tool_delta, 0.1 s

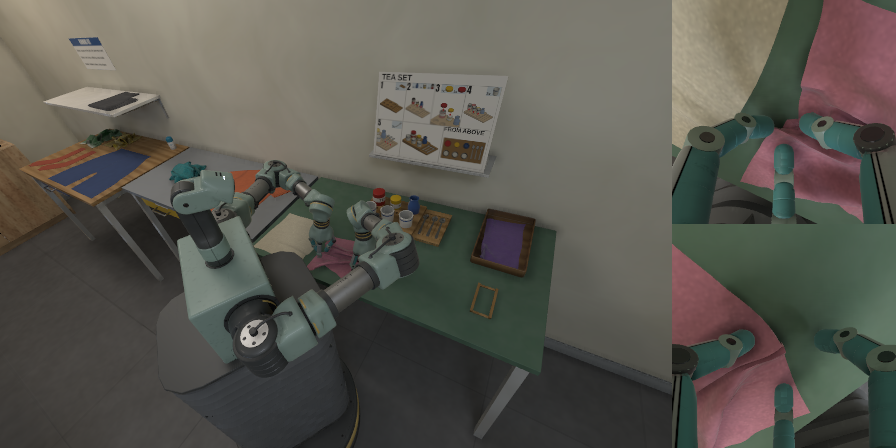R 15 872 721, 6 99 -16, -22 -14 -97, 57, tips 0 -36 146, 32 18 147, -32 18 146. L -172 873 836, -18 98 3, 90 15 40, 24, tips 0 23 146, 16 -9 146, -15 -9 146. Base. Camera 892, -8 66 75, 99 13 0

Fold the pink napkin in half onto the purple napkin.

R499501503498500500501t500499500i500501500m500500500 L500498504501500500476t500491497i489506495m511506495 B500500500
